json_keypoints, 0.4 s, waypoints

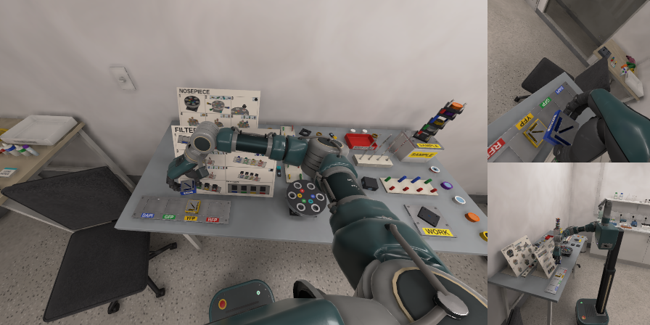R 477 101 168, 0 -1 -100, 5 100 -1, 46, tips 15 13 124, 24 74 125, 7 74 125, -10 43 55, -22 41 51. Base. Head -14 51. Camera 128 -21 679, 61 -15 -78, -24 -97 0
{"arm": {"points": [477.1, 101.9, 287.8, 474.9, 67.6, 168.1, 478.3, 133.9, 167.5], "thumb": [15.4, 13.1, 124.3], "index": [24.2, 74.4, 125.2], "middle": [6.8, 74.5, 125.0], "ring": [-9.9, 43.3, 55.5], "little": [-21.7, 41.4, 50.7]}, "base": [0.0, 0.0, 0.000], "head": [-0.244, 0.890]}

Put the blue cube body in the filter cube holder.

{"arm": {"points": [509.7, 246.8, 274.3, 504.2, 221.1, 154.4, 514.6, 271.5, 154.1], "thumb": [17.2, 39.1, 119.2], "index": [22.7, 60.8, 122.3], "middle": [5.4, 61.9, 121.7], "ring": [-10.0, 43.6, 55.3], "little": [-21.3, 41.4, 50.7]}, "base": [0.0, -0.1, 0.000]}
